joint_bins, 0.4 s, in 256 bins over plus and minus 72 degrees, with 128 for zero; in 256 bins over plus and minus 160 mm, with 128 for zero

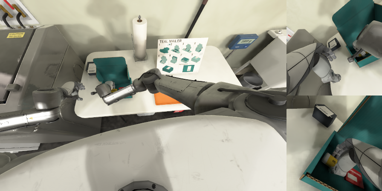R joints 58 -4 -99 62 21 -72 112, 584 173 763, 2 -1 -100, 99 -14 2, 35, tips 14 23 134, 25 75 135, 6 74 136, -11 73 131. L joints 47 84 -94 135 0 -54 101, 487 317 946, 7 0 -100, -100 5 -7, 59, tips 12 -13 134, 25 -88 135, 7 -89 135, -11 -89 131. Torso joints 828. Base. Head -13 64. Camera 116 -10 1505, 43 -10 -90, -23 -97 0

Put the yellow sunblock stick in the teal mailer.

128 128 128 128 128 128 128 97 129 108 132 129 139 130 128 135 130 128 132 129 128 128 128 128 128 128 128 145 128 128 128 128 128 128 128 128 128 128 128 128 128 128 128 128 128 128
